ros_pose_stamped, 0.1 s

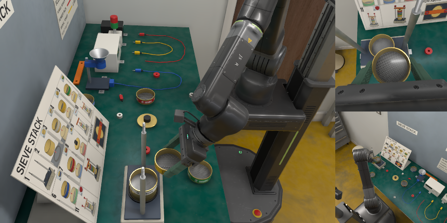R 427 413 962, 59 0 -81, 0 -100 1, 78. Base. Camera 485 902 1602, -7 -73 -68, -100 3 6
pose: {position: {x: 0.4270, y: 0.4135, z: 0.9623}, orientation: {x: 0.951, y: 0.003, z: 0.308, w: 0.002}}
gripper: {position: 0.0777}
base: {forward: 0.0000, left: 0.0000, turn_left: 0.000}

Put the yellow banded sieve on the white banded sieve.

pose: {position: {x: 0.4644, y: 0.4375, z: 0.9543}, orientation: {x: 0.951, y: 0.007, z: 0.309, w: -0.002}}
gripper: {position: 0.0676}
base: {forward: 0.0001, left: 0.0001, turn_left: 0.000}
